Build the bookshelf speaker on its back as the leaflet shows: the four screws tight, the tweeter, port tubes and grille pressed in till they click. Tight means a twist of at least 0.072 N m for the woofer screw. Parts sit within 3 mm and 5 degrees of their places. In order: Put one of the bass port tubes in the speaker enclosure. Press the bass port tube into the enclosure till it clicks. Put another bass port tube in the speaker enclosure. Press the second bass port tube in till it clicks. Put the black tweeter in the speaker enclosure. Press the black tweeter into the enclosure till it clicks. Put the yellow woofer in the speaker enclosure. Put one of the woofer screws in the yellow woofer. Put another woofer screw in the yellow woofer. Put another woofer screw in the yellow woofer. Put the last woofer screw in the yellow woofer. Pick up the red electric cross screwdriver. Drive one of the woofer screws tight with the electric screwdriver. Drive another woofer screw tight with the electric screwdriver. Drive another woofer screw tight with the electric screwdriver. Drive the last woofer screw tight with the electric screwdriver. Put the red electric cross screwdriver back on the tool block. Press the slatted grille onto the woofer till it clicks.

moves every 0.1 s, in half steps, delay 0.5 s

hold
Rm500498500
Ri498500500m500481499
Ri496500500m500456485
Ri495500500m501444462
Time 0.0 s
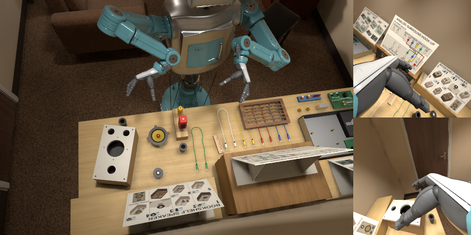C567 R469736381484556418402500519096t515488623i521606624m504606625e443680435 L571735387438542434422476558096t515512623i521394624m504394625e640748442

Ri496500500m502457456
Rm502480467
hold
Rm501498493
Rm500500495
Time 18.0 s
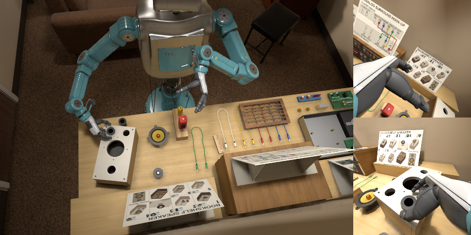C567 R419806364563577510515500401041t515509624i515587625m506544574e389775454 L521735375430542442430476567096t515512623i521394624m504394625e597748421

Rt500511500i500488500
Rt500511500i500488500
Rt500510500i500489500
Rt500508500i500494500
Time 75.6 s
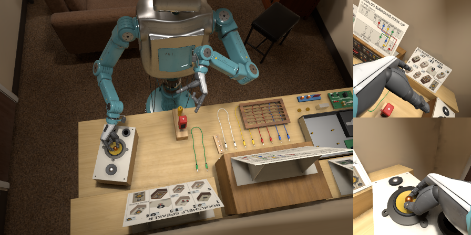C567 R428810341536573442417496444007t516531624i515561625m506545563e406790451 L521735375430542442430476567072t515512623i516395624m506456574e597748421

R494446523496478492500t500493500i500507499m500498503 L531558495493528475500t500488484i501510493e562510551
R492442529494470491500t499494500m500499504 L532558493491528474500t500490486i501510498e557504551
R492444531494468491500m500499508 L532558493493528473500t501488492i501512500e550502548
R495446531494470491500m500499507 L531560495494528474500t501489497i500505500e544502546
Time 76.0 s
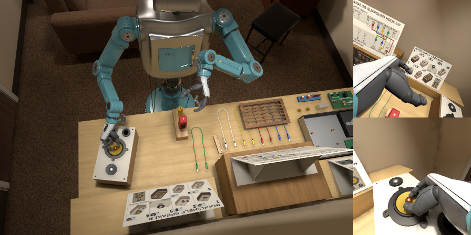C567 R428808341536573442417496444010t516529624i515564626m506545563e405789451 L525742374429548449436486576047t515499624i516416618m506456574e603751425

R497454525496476492500m500500506 L531558495493528475500t502490499i501505500e539498542
R497468518497482493500m500500503 L531560495493528475500t501491500e534496539
R497482510498488496500m500500502 L531560495493528475500t500500499i501507497m500500499e527496534
R498492503m500500502 L530558492493526475500t500503500i500501500m500500501e524492529
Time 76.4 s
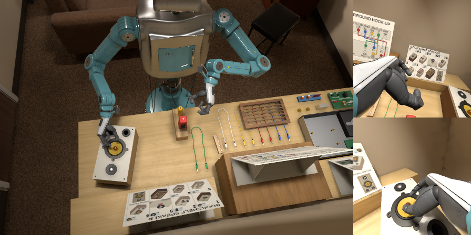C567 R427795348551568448429499429019t515523624i516570625m506544567e392780456 L532756373430561462454503589024t516483607i517431608m506456574e618753438

L529558494494526474500t500499500m500500501
L531558495493528473500m500500501
L531558495491528474500
R500500500 L531558495493528475500t500494497i501506497m500500498
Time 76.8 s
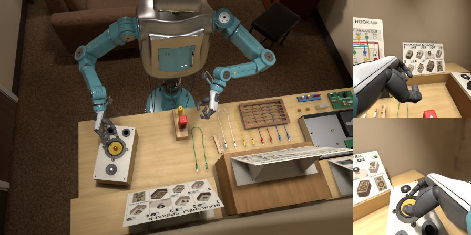C567 R427788352561565453439500420019t515522624i516571625m506543573e386772460 L538767373435570471471513595011t517472607i518435608m506456574e624753444

L528558495494528474500t500499500i499500500m500500499
L528560495494528474500i499499500
L528560495491528474500i499497501m500500501
L530560496491528474500
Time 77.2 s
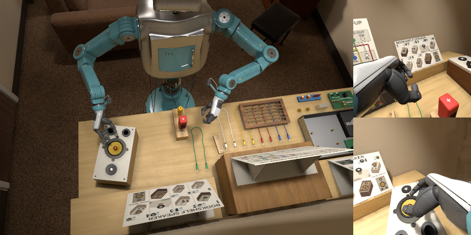C567 R427787352561564454440499420019t515522624i516571625m506543574e385771461 L544780372444580479494521598010t517472607i518436608m506456575e628751449

L530558496493528473500
L528558495494526474500e496480482
L528560495493526475500
L528560495491528474500
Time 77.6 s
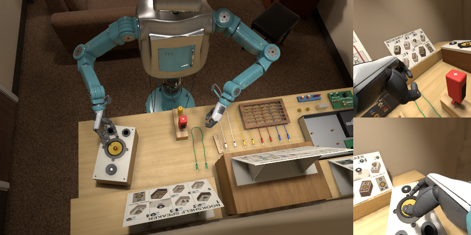C567 R427787352561564454440499420019t515522624i516571625m506543574e385771461 L551794371458590485521525595009t517470606i518436608m506456574e629749451

L527560497493528473500
L527560497494528474500
L530560496494528474500
L530560496493528473500
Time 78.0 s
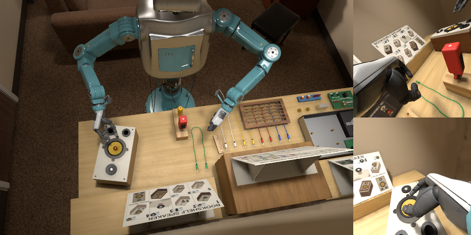C567 R427787352561564454440499420019t515522624i516571625m506543574e385771461 L557805370471595487540524588009t517470607i518436608m506457574e629747449

L530560496493528473500
L528560498493528473500e482518484
L528558495491528474500
L526560499493526475500
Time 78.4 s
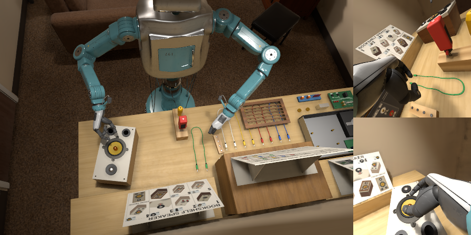C567 R427787352561564454440499420019t515522624i516571625m506543574e385771461 L563818369486598487561519577009t517470607i518436608m506457574e627744444

L523550499493522478500
L516536499496516485500
L511522498497510490500
hold
